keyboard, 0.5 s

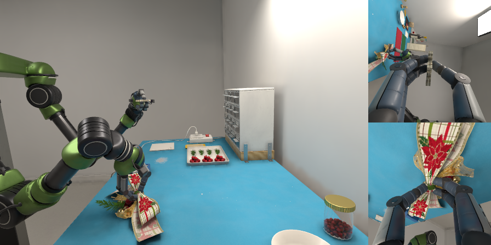R -161 302 569, 3 96 26, -70 21 -69, 7, tips 0 -12 143, 12 14 146, -12 12 146. L -181 42 894, 43 -2 -90, 3 -100 3, 1, tips 0 9 144, 12 -8 146, -12 -8 145. Camera 364, -1 17 99, 100 6 0

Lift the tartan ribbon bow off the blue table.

R> x7 L> x1
